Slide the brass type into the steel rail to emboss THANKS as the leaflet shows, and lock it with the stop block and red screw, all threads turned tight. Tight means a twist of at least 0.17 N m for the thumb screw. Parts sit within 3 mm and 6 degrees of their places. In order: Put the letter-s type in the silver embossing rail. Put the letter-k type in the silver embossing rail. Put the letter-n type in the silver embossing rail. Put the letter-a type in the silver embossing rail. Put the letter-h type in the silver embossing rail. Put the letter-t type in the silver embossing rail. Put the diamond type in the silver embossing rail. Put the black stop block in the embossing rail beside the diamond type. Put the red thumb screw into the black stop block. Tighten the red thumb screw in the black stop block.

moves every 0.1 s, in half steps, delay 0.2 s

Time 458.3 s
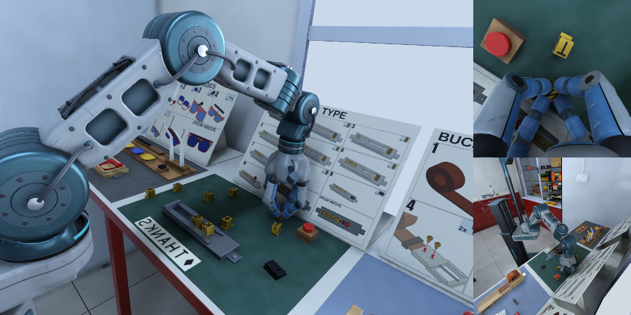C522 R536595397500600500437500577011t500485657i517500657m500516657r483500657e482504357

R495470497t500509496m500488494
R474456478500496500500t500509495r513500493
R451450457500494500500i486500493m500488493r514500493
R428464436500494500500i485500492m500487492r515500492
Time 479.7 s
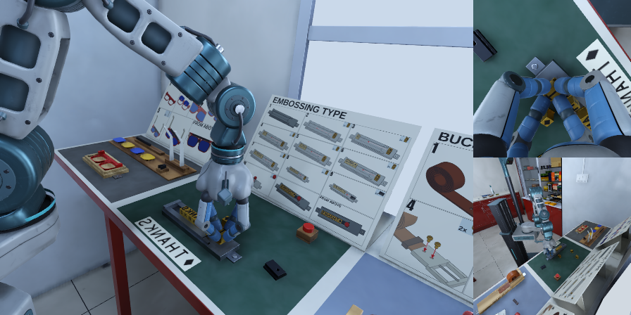C522 R500590366500600500429500570011t500485656i517500656m500514656r484500656e445483346

R488514512
R475512524
R467504533
R465500534
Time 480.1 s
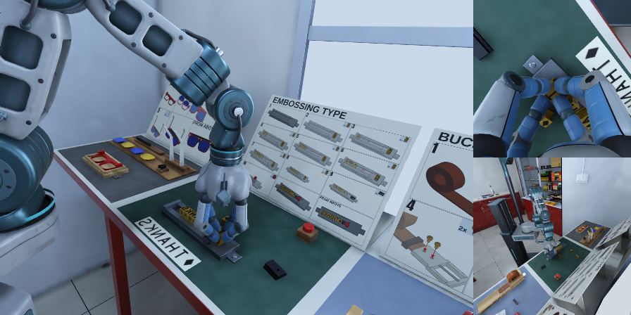C522 R499592368500600500429500570011t500485656i517500656m500514656r484500656e444483347

R474500526t500506497i488500494m500488494r511500495
R486500514t500502499i496500498m500496498r504500498
R495500507t500499500i501500500m500501500r499500500
R498500502t500497500i503500500m500503500r497500500
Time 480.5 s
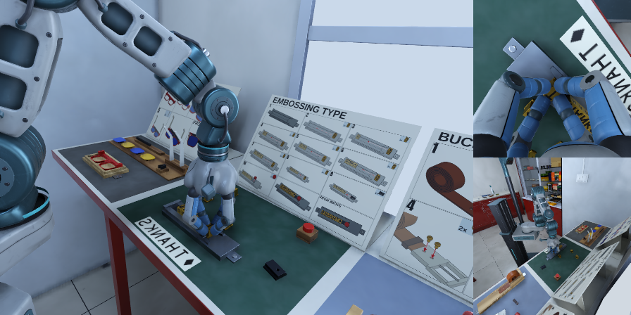C522 R492592374500600500429500570011t500484656i517500656m500514656r483500656e441483349

Rt500497500i503500500m500504500r497500500
hold
Rr499500500
R500498500t500497500i502500500m500508501r498500500
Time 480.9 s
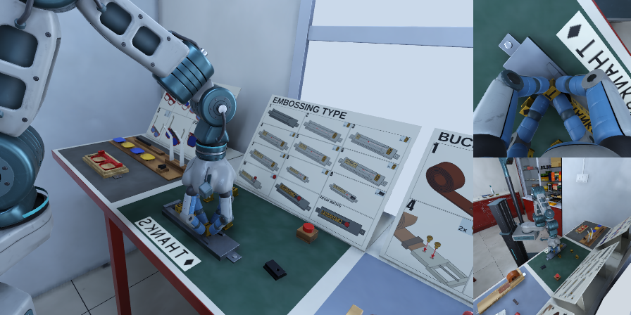C522 R492592374500600500429500570016t500481656i520500657m500516656r481500656e440483349

R498490500t500496500m500510501r497500500
R500478502t500496501i502500501m500510502r497500501
R510464513500496500500i502500501m500508502r497500501
R524458525500492500500m500503502
